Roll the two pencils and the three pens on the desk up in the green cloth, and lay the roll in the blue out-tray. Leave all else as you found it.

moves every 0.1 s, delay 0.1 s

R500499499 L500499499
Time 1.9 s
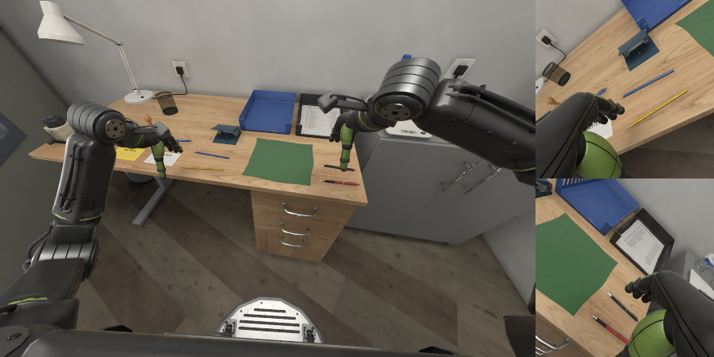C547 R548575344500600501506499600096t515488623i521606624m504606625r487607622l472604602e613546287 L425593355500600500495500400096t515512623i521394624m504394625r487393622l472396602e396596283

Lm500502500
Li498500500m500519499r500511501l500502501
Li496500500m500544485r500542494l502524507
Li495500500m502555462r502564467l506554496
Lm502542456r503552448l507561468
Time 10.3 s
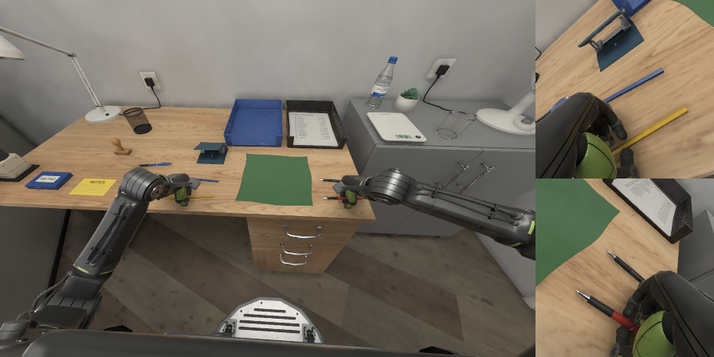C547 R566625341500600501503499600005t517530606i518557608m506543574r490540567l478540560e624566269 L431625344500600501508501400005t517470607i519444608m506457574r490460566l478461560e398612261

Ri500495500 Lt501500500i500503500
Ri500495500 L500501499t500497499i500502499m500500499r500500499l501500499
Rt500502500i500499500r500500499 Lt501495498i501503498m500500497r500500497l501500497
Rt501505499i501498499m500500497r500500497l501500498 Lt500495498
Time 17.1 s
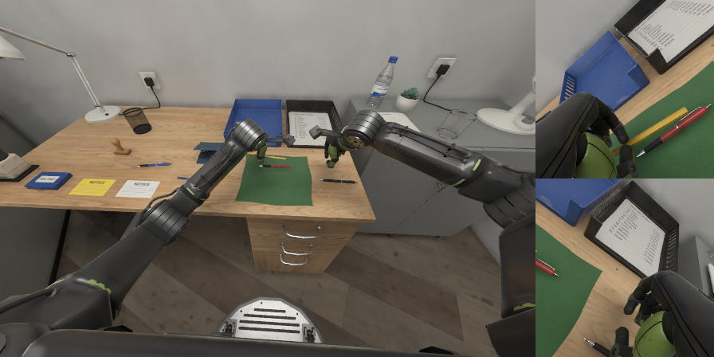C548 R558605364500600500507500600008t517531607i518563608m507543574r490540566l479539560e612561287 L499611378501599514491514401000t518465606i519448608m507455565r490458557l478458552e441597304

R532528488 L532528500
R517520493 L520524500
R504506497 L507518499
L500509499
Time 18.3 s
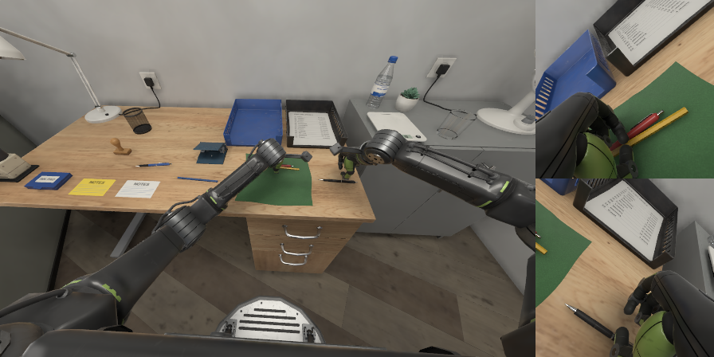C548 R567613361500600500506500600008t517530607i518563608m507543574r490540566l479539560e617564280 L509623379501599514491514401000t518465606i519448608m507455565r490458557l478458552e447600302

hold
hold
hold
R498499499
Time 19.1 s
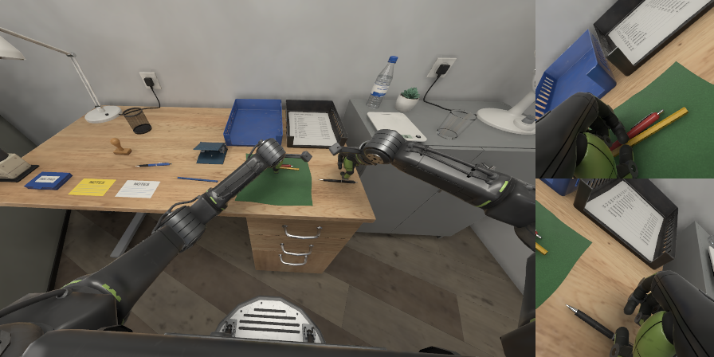C548 R566613361500600500506500600008t517530607i518563608m507543574r490540566l479539560e617564281 L509623379501599514491514401000t518465606i519448608m507455565r490458557l478458552e447600302

hold
hold
Lt499498500i501505497
Lt500499500i501502499
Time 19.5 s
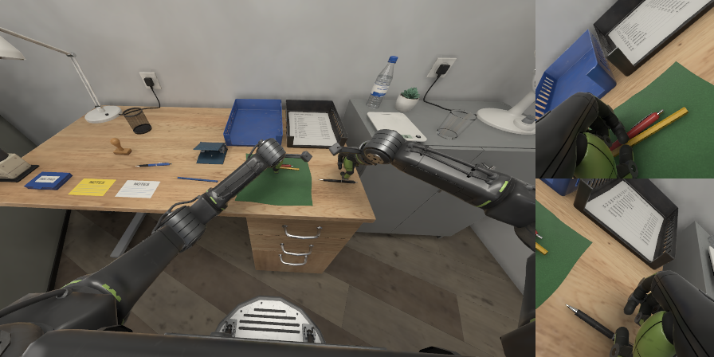C548 R566613361500600500506500600008t517530607i518563608m507543574r490540566l479539560e617564281 L509623379501599514491514401000t518465606i519448608m507455565r490458557l478458552e447600302

Lt500501500i500499500
Lt500503500i499497500
Lt500505501i499495500
Lt500505500i499491500m500501503r500502502l500500502
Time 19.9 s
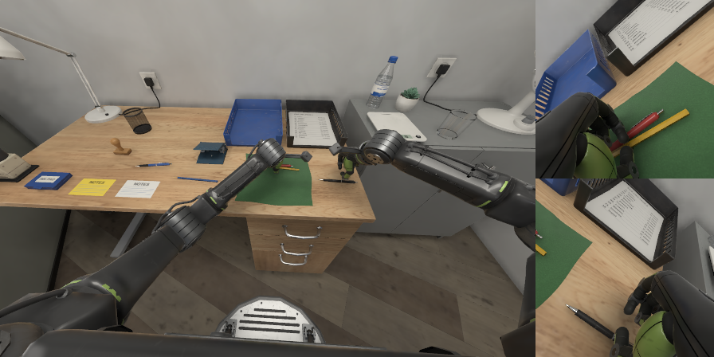C548 R566613361500600500506500600008t517530607i518563608m507543574r490540566l479539560e617564281 L509623379501599514491514401001t518467606i519447608m507455565r490458557l478458552e447600302

Lt500499500m500502504r500501504l501503503
Lm500502505l501502504
Lm500500506r500500502l500501502
L498492499m500499505r500500502l500500502
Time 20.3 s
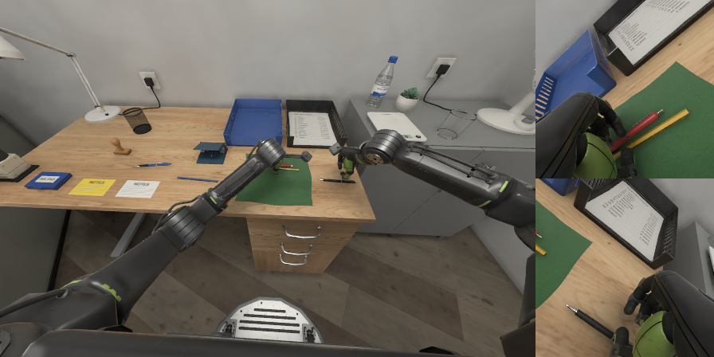C548 R566613361500600500506500600008t517530607i518563608m507543574r490540566l479539560e617564281 L509623379501599514491514401005t518468607i518439608m507458569r490459561l479461556e447600302

L496483499m500499504l500500502
L484475497r500500502
L471470495r500500502l500500502
L462470493
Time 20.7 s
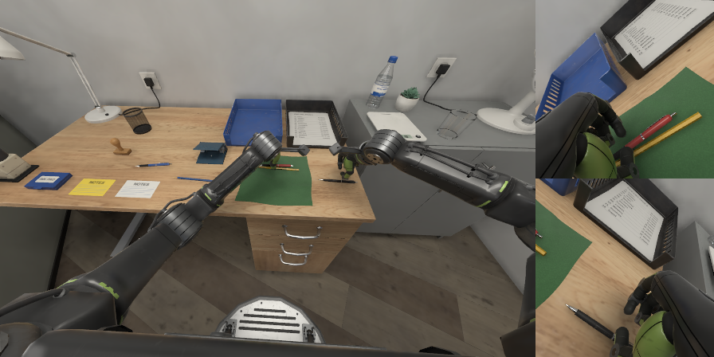C548 R566613361500600500506500600008t517530607i518563608m507543574r490540566l479539560e617564281 L504615378501599514491514401005t518467607i518438608m507457574r490459563l478461558e445599303

L459472492r500500502
L456480492498500500500l501500501e467495498
L454487492497501501500r500501501
L451493492496501501500r500501501
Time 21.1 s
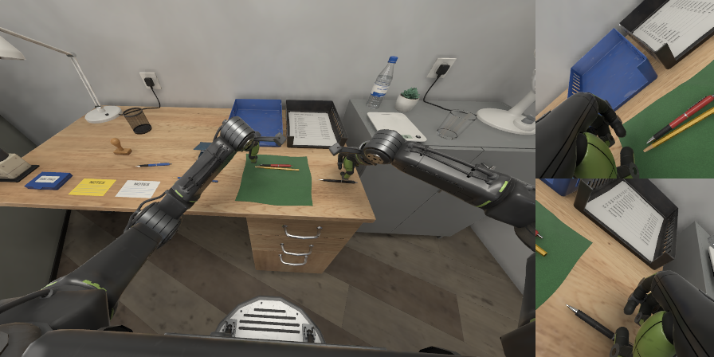C548 R567613361500600500506500600008t517530607i518563608m507543574r490540566l479539560e617564281 L484604375501599512491512401005t518467607i518438608m507457574r490459565l479461559e429597302

L450498491496501500500
L450499491496501500500
L450499491496501501500
L450498492496500501500
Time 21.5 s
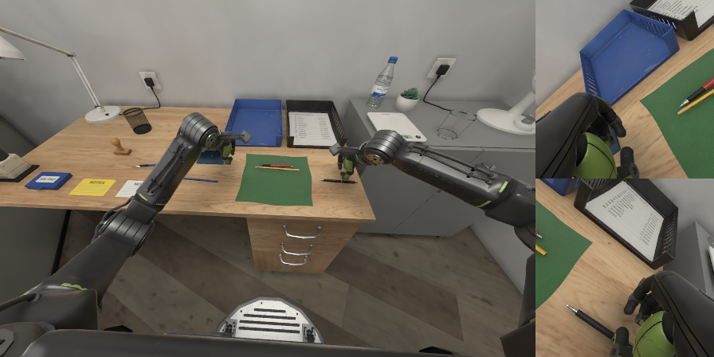C548 R567613361500600500506500600008t517530607i518563608m507543574r490540566l479539560e617564281 L465604371501600507489507401005t518467607i518438608m507457574r490460566l479461559e417598298

L450499492496500500500
L451501492496501500500
L453505492497501501500
L459516493498500501500
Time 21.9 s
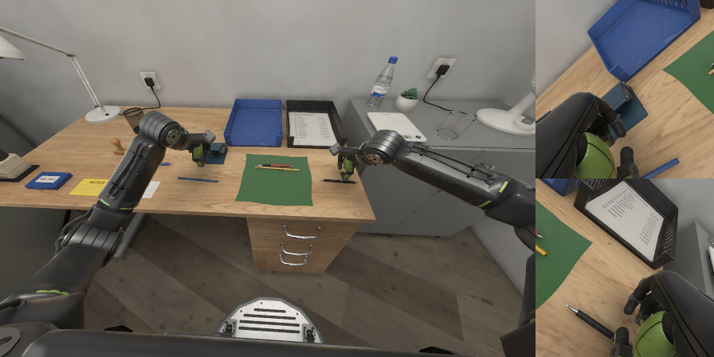C548 R567613361500600500506500600008t517530607i518563608m507543574r490540566l479539560e617564281 L443605368500600502488502401005t518467607i518438608m507457574r490460566l479461559e404596291

L466527493
L480522495
L492508498500500500500
hold
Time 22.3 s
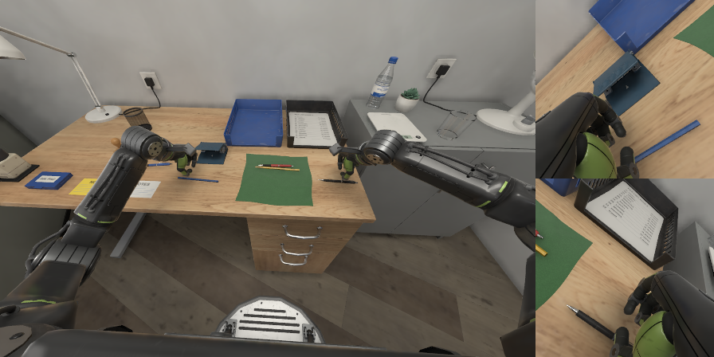C547 R567613362500600500506500600008t517530607i518563608m507543574r490540566l479539560e618564281 L431614366500600500488500401005t518467607i518438608m507457574r490460566l479461559e396598281

hold
hold
L501499499
hold
L502499499
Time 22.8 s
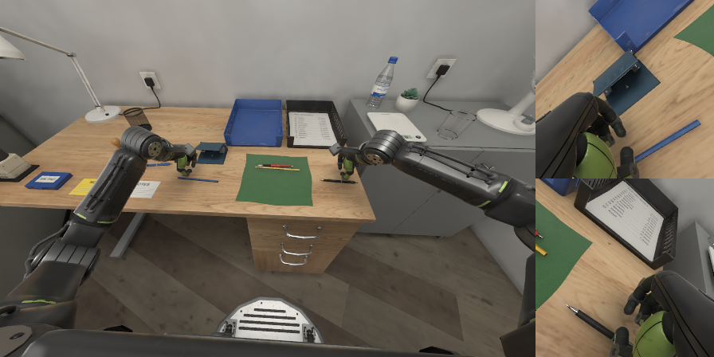C548 R567613362500600500506500600008t517530607i518563608m507543574r490540566l479539560e617564281 L431613366500600500488500401005t518467607i518438608m507457574r490460566l479461559e395598281

hold
hold
hold
R501502499500501500500t500497500i499503500 L501503499t499505500i499496500
R501511497500502500500 L502512497
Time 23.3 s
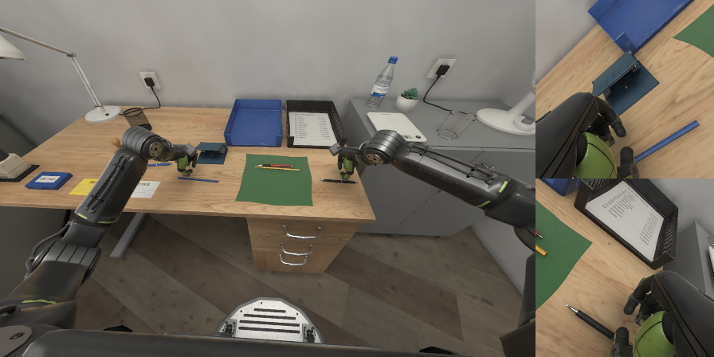C548 R567613362500600500506500600008t517530607i518563608m507543574r490540566l479539560e617564281 L432613366500600500488500401005t518467607i518438608m507457574r490460566l479461559e396598281

R501519496500502500500 L502518496t500504500
R501519497 L501518496
R501516498500501500500 L501516498
R500514499 L500515499
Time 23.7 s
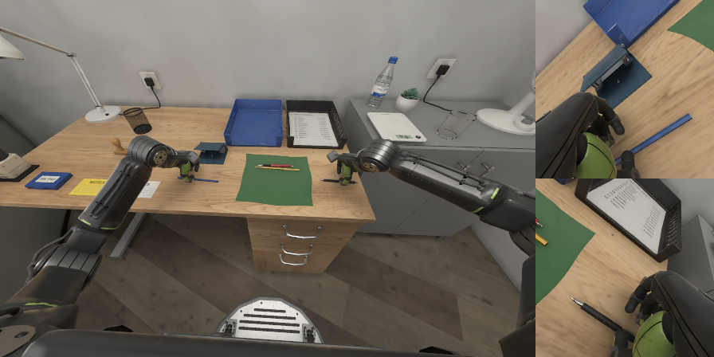C548 R567620361500600500508500600012t517528607i517566608m507543574r490540566l479539560e617567280 L432620365500600500488500401012t517472607i517434608m507457574r490460566l479461559e396600278

R500512499 L500512499
R500507499 L500508499
R500504499 L500504499
R500503499
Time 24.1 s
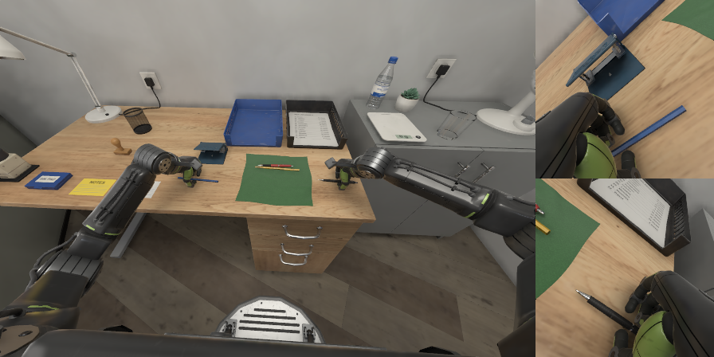C548 R567625361500600500509500600012t517528607i517566608m507543574r490540566l479539560e617569280 L433626365500600500488500401011t518472607i517435607m507457574r490460566l479461559e396602276

hold
Li500499501
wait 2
Rt500505500i500496501 Lt500495500i500504501
hold
R500501499i500496501 L500501499i500505501
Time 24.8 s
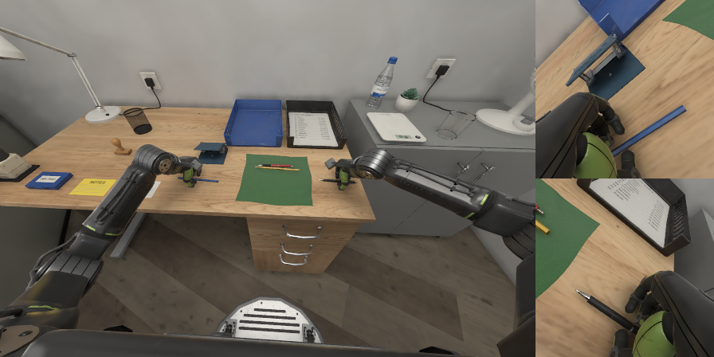C547 R567625361500600501509499600011t517528606i517566607m507543574r490540566l479539560e617569280 L433626365500600501488501401011t518471606i518435607m507457574r490460566l479461559e396602277

Ri500495500 Li501505500
Rt500501500 Lt500499500i501505500
Ri501495500 Lt500499500i501505500
R499500498t500496500i500496501 L500500498t500498500i500504501
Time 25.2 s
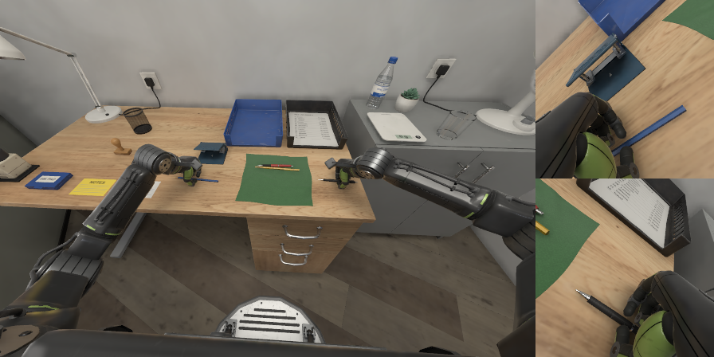C547 R567625361500600501509499600004t517533606i518560607m507543574r490540566l479539560e617569280 L433626365500600500488500401003t518467606i519441607m507457574r490460566l479461559e396602276

Rt500496500i500496501 Lt500497500i500504501
Ri500496500 Lt500497500i500504501
R500501498i501495500 Lt500497500i501505500
Ri501495500 Lt500501500i500501500
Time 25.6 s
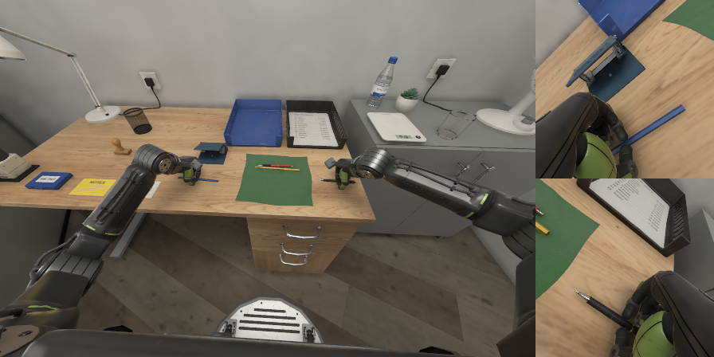C547 R567625361500600501509499600005t517529606i519556608m507543574r490540566l479539560e616569280 L433625365500600500488500401000t518464607i519445608m507457574r490460566l479461559e396602277

R500500498t500503499i500499499m500500499r500500499l500500499 Lt500498498i500502498m500500499r500500499l500500499
Rt500506498i500498498m500500497r500500497l500500497 Lt500497497i500503497m500500497r500500497l500500497
Lt501496498i501504498
Rt500503499m500500497r500500497l501500497 L500499499m500500497r500500497
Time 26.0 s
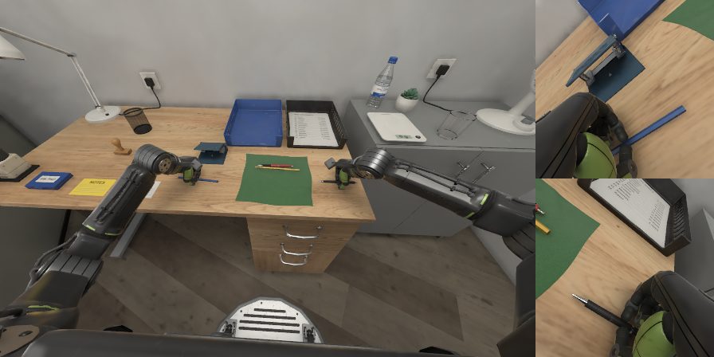C547 R567626361500600500509500600002t517532606i519553607m507543573r490540565l479539559e617569280 L433626365500600500488500401000t518464606i519446607m507457573r490460565l479461558e396602276

Rm500500497r500500497l501500498 Lm500500497r500500497l501500498
Rm500500497l500500498 Lm500500497l501499498
Rm500500497r500500497l500500498 Lm500500497r500500497l500499498
Lm500500497l500500498
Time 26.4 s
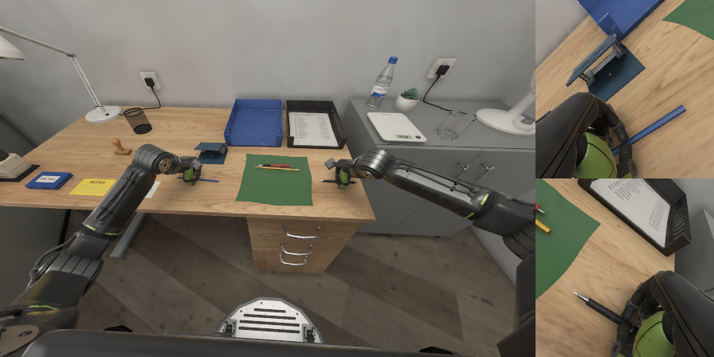C547 R567625361500600500509500600000t518533606i519553607m507543569r491540561l479539556e617569280 L433626365500600500488500401000t518464606i519447607m507456569r491460561l479460555e396602277

R500497500m500500497r500501498l500501498 L500497499
R500491500 L500490499m500499498r499499498l500499498
R501480500i501496498m500501498r499501499 L503478500
R502463501 L510462501
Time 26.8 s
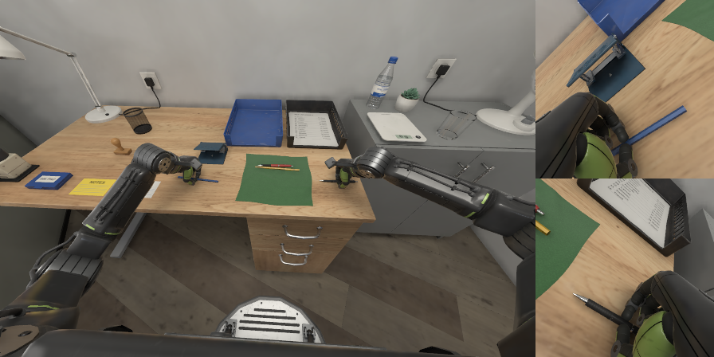C548 R567624361500600500509500600000t518533606i519554607m507544566r491541559l479540553e617569280 L433624364500600500488500401000t518464606i519447608m507456566r491460559l479460553e396602277

R504453503m500501499r499501499l500501499 L519455502m500500499r500498499
R507454507 L527460503501500500500
R509465509 L535473505502499500500
R505482506 L544486506503499500500
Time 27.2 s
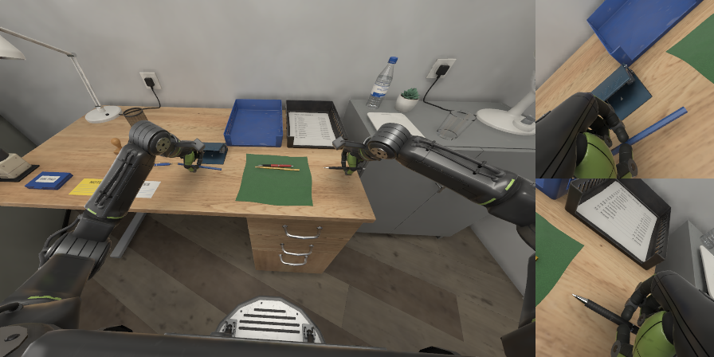C547 R569607363500600500509500600001t518533606i519553607m507545565r490541558l478541552e618562281 L440608366500600501488501401000t518464606i519447608m507456565r490458557l479459552e400597286

L550495507504500499500
R500499499 L553498507504500499500
L553499507504499500500
L553499507505499500500
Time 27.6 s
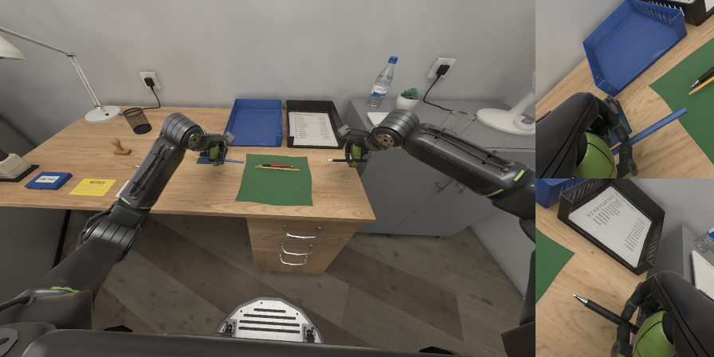C548 R570603364500600500509500600001t518533606i519553607m507545565r490542558l478541552e617561281 L461604369501600506489506401000t518464606i519447608m507456565r490458557l479459552e413598295

L553500507505499499500
L552503507504499499500
L549509506504500499500
L547517506
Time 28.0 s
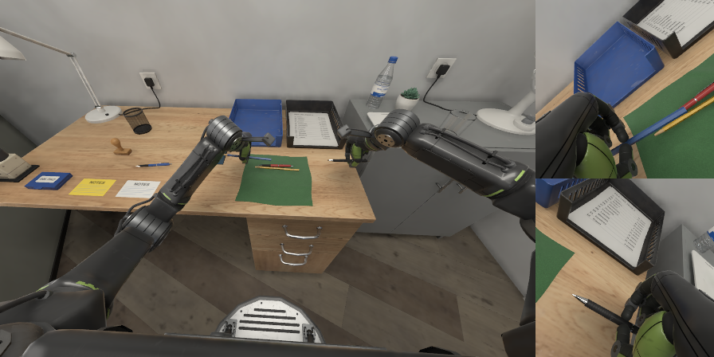C548 R570603364500600500509500600001t518533606i519553607m507545565r490542558l478541552e617561281 L484605373501599512491512401000t518464606i519447608m507456565r490458557l479459552e430599301

L543524506
L540529506
L532529505
L518524502e512503498
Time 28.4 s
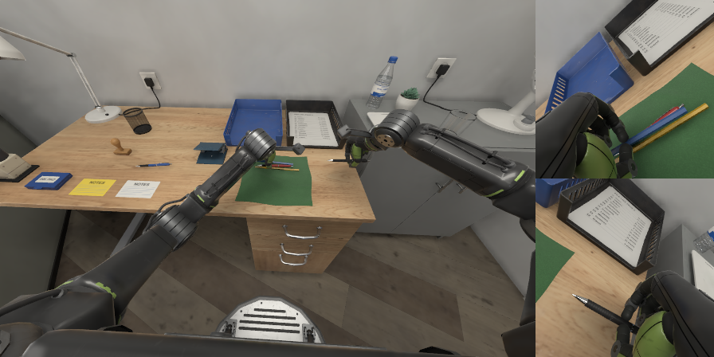C548 R570603364500600500509500600001t518533606i519553607m507545565r490542558l478541552e617561281 L504615376501599514490514401000t518464606i519447608m507456565r490458557l479459552e444600302

L505517500
L499508499
hold
L499499499
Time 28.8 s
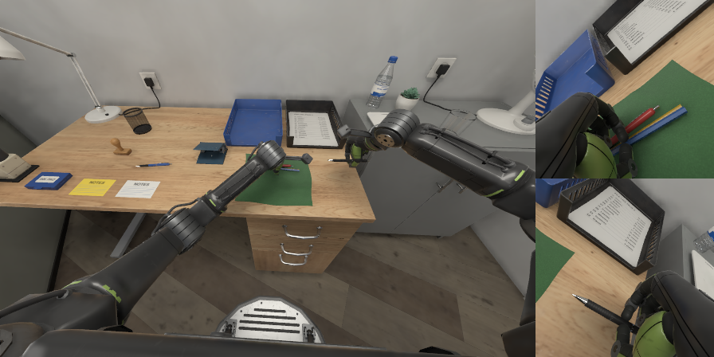C548 R570603364500600500509500600001t518533606i519553607m507545565r490542558l478541552e617561281 L509623376501599514490514401000t518464606i519447608m507456565r490458557l479459552e447602301

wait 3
L498498499
L497498500
hold
hold
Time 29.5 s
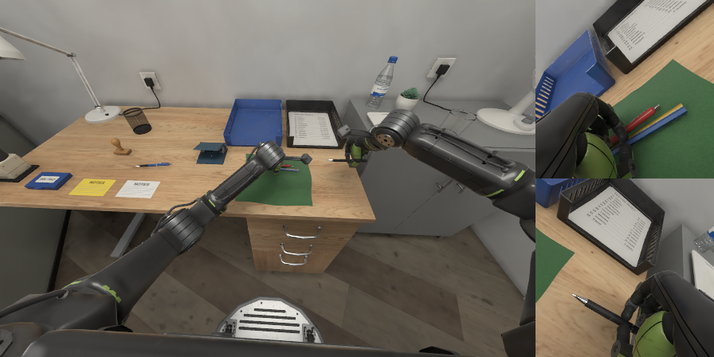C548 R570603364500600500509500600001t518533606i519553607m507545565r490542558l478541552e617561281 L509623377501599514490514401000t518464606i519447608m507456565r490458557l479459552e446602301

hold
Lt500498500i500503499
Lt500499500i500501500
Lt500502500i500498500
Lt500504501i500496499
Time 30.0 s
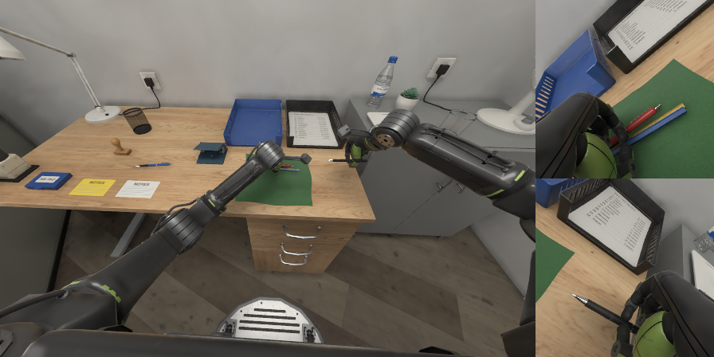C548 R570603364500600500509500600001t518533606i519553607m507545565r490542558l478541552e617561281 L508623377501599514490514401000t518464606i519447608m507456565r490458557l479459552e446602301

Lt500506501i500495500
Lt500502500i499493500m500501503r500500502l500501502
Lm500500506l500500503
Li499497500m500500506r500502506l500501503
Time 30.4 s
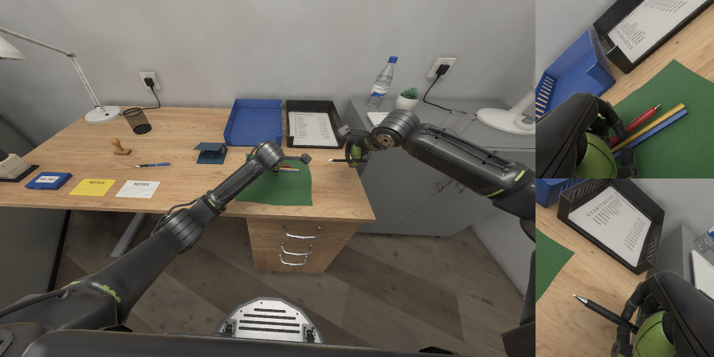C548 R570603364500600500509500600001t518533606i519553607m507545565r490542558l478541552e617561281 L508623377501599514490514401005t518469607i519441608m507456565r490458558l478459553e446602301

L499496499m499500506
L498488499r500500504l500500502
R493498500 L492479499r500500502l500500502
R474499502503500499500e489498514 L478472500m500500502r500500502
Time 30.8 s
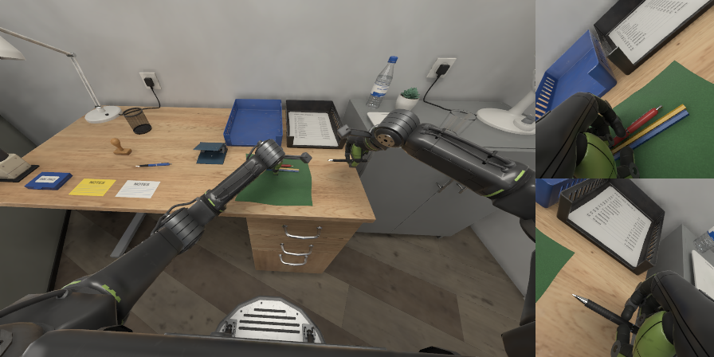C548 R570603364500600500509500600001t518533606i519553607m507545565r490542558l478541552e617561281 L508621377501599514490514401005t518467606i518438608m506457573r490459563l478460556e446601301

R455500504505500499500 L465469501l500500502
R447500505505500499500 L458470502r500500502
R448500505505500500500 L456474502499499500500
R450501505505500500500 L454483502l501501501
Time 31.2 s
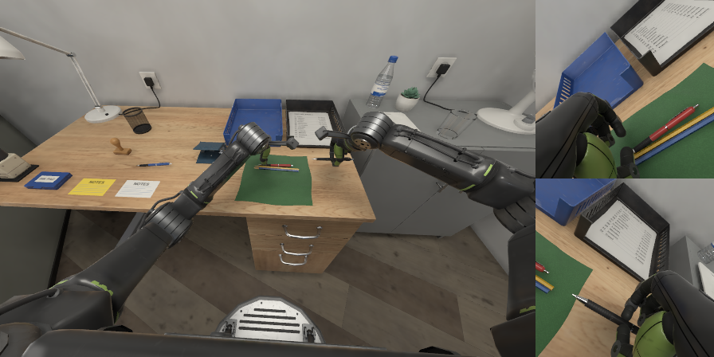C548 R554603366501600505509495599001t518533606i519553607m507545565r490542558l478541552e610561289 L495608377501599514491514401005t518468606i518438608m506457574r490459565l478460558e438598303

R451502504505500499500 L452490502498498500500
R451506504504500499500e465506523 L449496502498497500500e468496493
R452512504503500500500e464507520 L448498502498497500500e467495492
R456518505502500500500e464511517 L449499502498497500500
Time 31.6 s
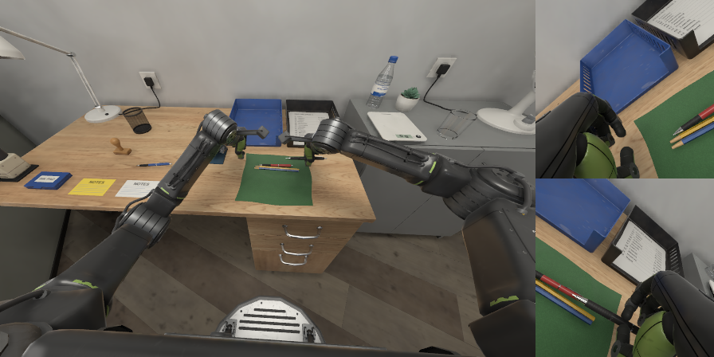C548 R531605369502599513509487599001t518533606i519553607m507545565r490542558l478541552e592565302 L472604379501599512494512401005t518468606i518438608m506457574r490459566l479461559e421596300

R459524504e465514513 L449499502498498500500
R463527504e466515510 L449498502498498500500
R470527503e472515506 L449498503498497501500
R483523501e483513502 L449499503498497501500
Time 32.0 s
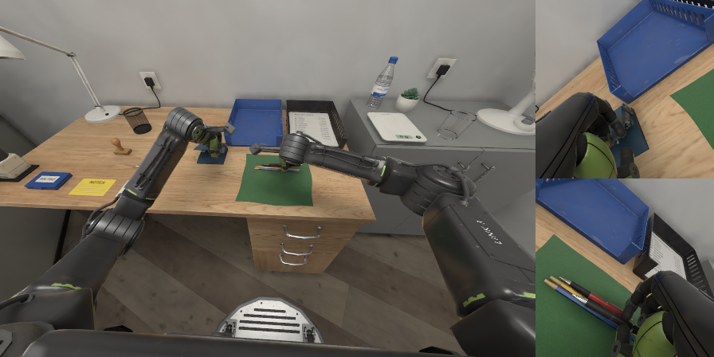C548 R515615372502599514509486599001t518533606i519553607m507545565r490542558l478541552e581570306 L452604380501600509497509400005t518468606i518438608m506457574r490459566l479461559e412595297

R494515500 L450499502498497500500
R500507499 L450498502498497500500
L450498502498497500500
L450498502498498500500
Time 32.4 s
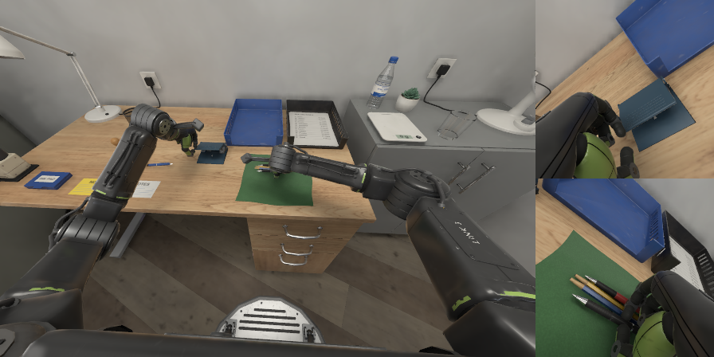C548 R510623372502599514509486599001t518533606i519553607m507545565r490542558l478541552e576574306 L430604381500600505502505400005t518468606i518438608m506457574r490459566l479461559e402592292

L449499502498498500500
L449498503498497501500
L450499503498497501500
L452501502499497500500
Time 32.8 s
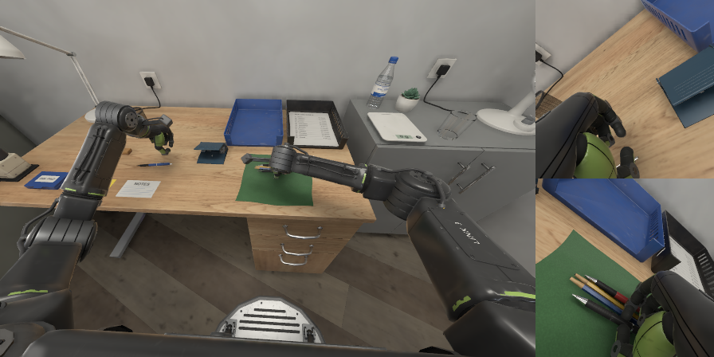C548 R511623372502599514509486599001t518533606i519553607m507545565r490542558l478541552e576574306 L407604382500600502505502400005t518468606i518438608m506457574r490459566l479461559e395587289

L455508502499498500500
L461520502
L471525501
L485516499
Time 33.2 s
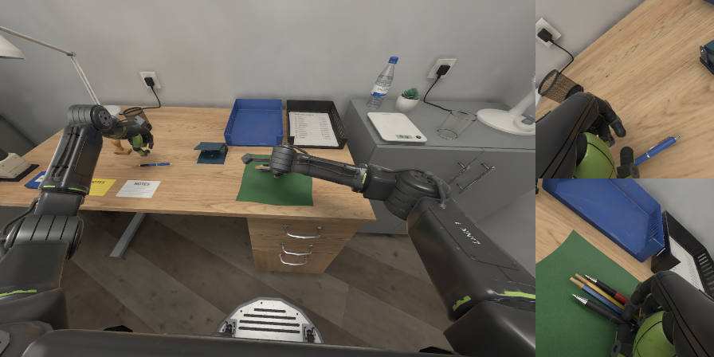C548 R511622372502599514509486599001t518533606i519553607m507545565r490542558l478541552e576574306 L387609384501600500508500400005t518468606i518438608m506457574r490459566l479461559e392584288

hold
hold
hold
L501499499
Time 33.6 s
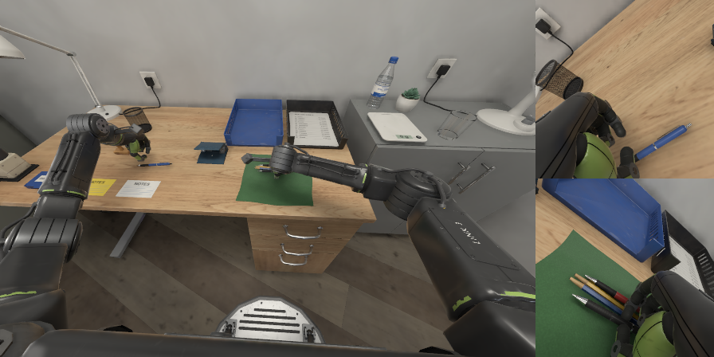C548 R511622372502599514509486599001t518533606i519553607m507545565r490542558l478541552e576574306 L383613384500600500508500400005t518468606i518438608m506457574r490459566l479461559e392585287

hold
R501499499 L502499499
L503498499
Rt499500500i500495498r500501499
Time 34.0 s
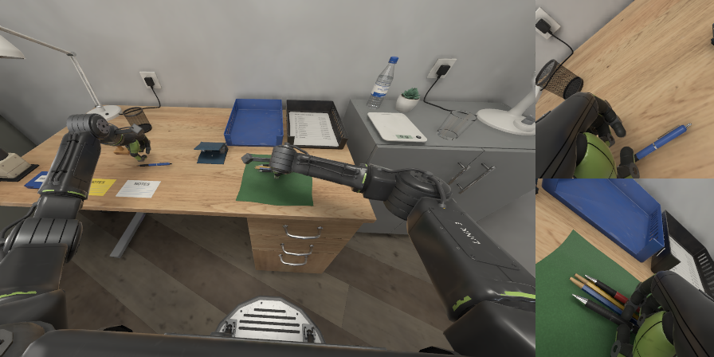C548 R511622372502599514509486599001t518533606i519553607m507545565r490542558l478541552e576574306 L383613384500600500508500400005t518468606i518438608m506457574r490459566l479461559e392585287

hold
hold
Ri501496497
Ri500498499
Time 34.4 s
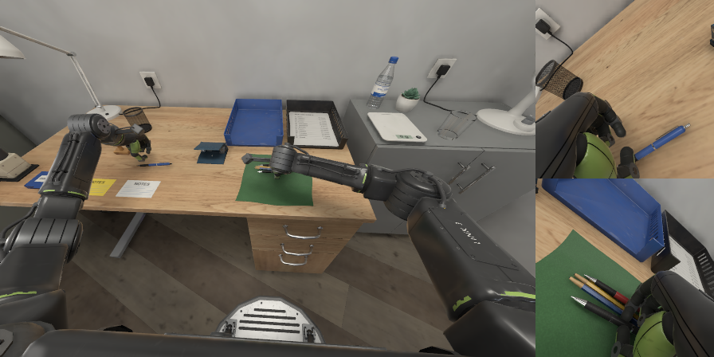C548 R511623372502599514509486599001t517533606i519553608m507545565r490542557l478541552e577574306 L384613384500600500508500400005t518468606i518438608m506457574r490459566l479461559e392585287

Rt500499500i500501500
Rt500497501i499503500
Rt500495501i499505500
Rt500495501
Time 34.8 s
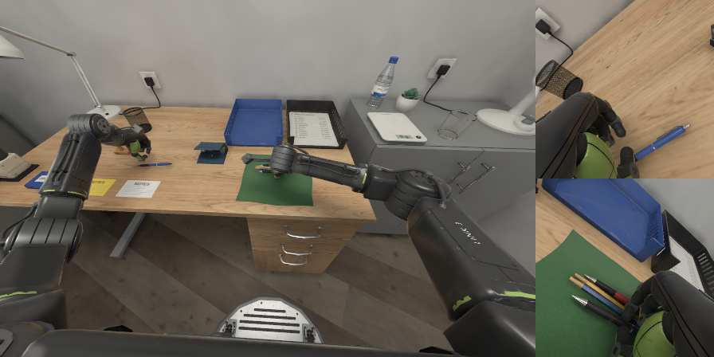C548 R511623372502599514509486599003t517531607i519554608m507545565r490542557l478541552e577574306 L384613384500600500508500400005t518468606i518438608m506457574r490459566l479461559e392585287

Rt500500499i499507500m500498503r500500503l500499502
Rt500503499m500499507r500500504l501497503
Rt501503499m500499507r500499503l501498505
R502493499t501502500m499500506r500500502
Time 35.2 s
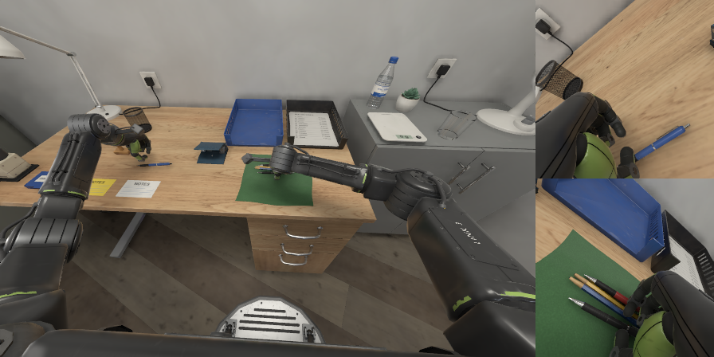C548 R511623372502599514509486599008t517529607i518561608m507543568r490542559l478540554e577574306 L384613384500600500508500400005t518468606i518438608m506457574r490459566l479461559e392585287

R504485499r500498504l500500503
R515477498r500499504l500500503
R529472496r500498503l500500502
R539470495m500501501r500500502e534482491
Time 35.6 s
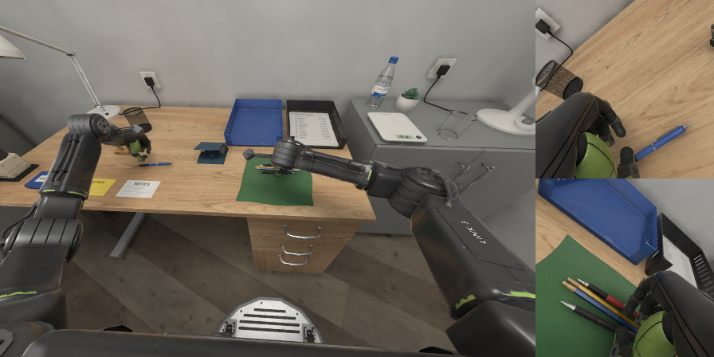C548 R514617372502599514509486599007t518531607i518563608m506543573r490540564l478539558e580572306 L384613384500600500508500400005t518468606i518438608m506457574r490459566l479461559e392585287

R542470494
R544475494499500500500 L501499499
R545482494498500500500
R547489495496500501500
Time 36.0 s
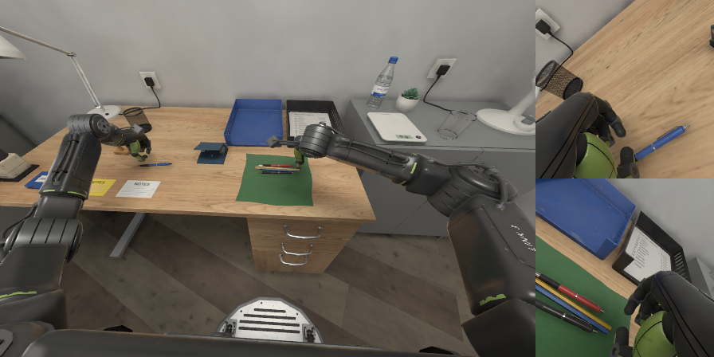C548 R533604369502599513509487599008t518531607i518563608m506544574r490540566l478539559e598564299 L384613384500600500508500400005t518468606i518438608m506457574r490459566l479461559e392585287

R550495495495500501500e531492478
R551499494495500500500e530493476
R551499494495500500500e527493476
R551499494495500501500
